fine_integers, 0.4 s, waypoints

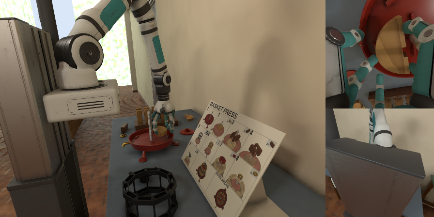R 381 263 106, 0 0 -100, -31 95 0, 104, tips 0 -55 147, 66 -21 146, 42 56 146, -32 45 146, -10 -3 148. Base. Camera 172 -700 470, 20 95 -26, 97 -22 -7
38099,26275,10564,4932,-30997,26,10405,0,-5505,14653,6641,-2146,14598,4199,5610,14552,-3206,4464,14631,-993,-323,14804,0,0,0

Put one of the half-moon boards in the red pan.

37381,26313,10007,4724,-31016,34,8941,0,-5550,14663,5879,-2046,14636,3654,5101,14610,-3248,4504,14678,296,79,14030,10,-13,-6
